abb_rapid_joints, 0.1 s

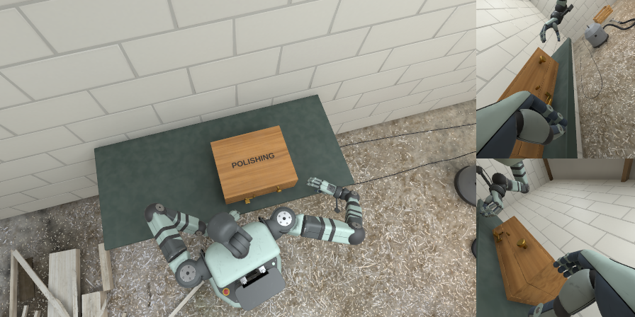R joints 90 132 43 88 -17 -78 -120, 166 -493 944, 58 42 -70, 56 42 71, 70, tips 13 -2 104, 18 80 105, 3 81 106, -11 81 102. L joints 88 10 40 137 -16 52 -99, 223 -73 880, 6 -20 -98, -27 94 -21, 0, tips 9 -35 103, 17 -41 105, 3 -43 106, -11 -42 102. Torso joints 783. Base. Camera -25 29 2484, 32 -16 -94, -48 -88 -1
T_ROB_R: MoveAbsJ [89.6,132.5,43.3,88.4,-17.1,-78.0,-119.6], vmax, fine, tool0;
T_ROB_R: g_MoveTo 69.8;
T_ROB_R: Set_thumb [12.8,-1.9,104.2];
T_ROB_R: Set_index [17.9,80.2,105.2];
T_ROB_R: Set_middle [3.0,80.7,105.6];
T_ROB_R: Set_ring [-10.7,80.7,102.2];
T_ROB_L: MoveAbsJ [88.4,9.7,39.6,136.5,-15.9,51.5,-98.9], vmax, fine, tool0;
T_ROB_L: g_MoveTo 0.0;
T_ROB_L: Set_thumb [8.9,-35.3,103.5];
T_ROB_L: Set_index [17.5,-40.6,105.0];
T_ROB_L: Set_middle [3.0,-43.2,105.6];
T_ROB_L: Set_ring [-10.5,-42.3,102.2];
Set_torso [783.4];
Set_base [0.0,0.0,0.0];

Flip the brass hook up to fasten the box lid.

T_ROB_R: MoveAbsJ [89.8,132.4,43.2,88.1,-17.1,-78.2,-119.6], vmax, fine, tool0;
T_ROB_R: g_MoveTo 70.0;
T_ROB_R: Set_thumb [12.6,-2.5,104.2];
T_ROB_R: Set_index [18.0,80.1,105.2];
T_ROB_R: Set_middle [3.3,80.3,105.5];
T_ROB_R: Set_ring [-10.6,80.0,102.2];
T_ROB_L: MoveAbsJ [88.8,9.3,39.8,136.4,-14.9,51.6,-97.6], vmax, fine, tool0;
T_ROB_L: Set_thumb [9.1,-38.0,102.7];
T_ROB_L: Set_index [17.3,-39.0,104.5];
T_ROB_L: Set_middle [3.1,-41.7,105.0];
T_ROB_L: Set_ring [-10.5,-41.7,102.2];
Set_base [0.0,-0.1,0.0];
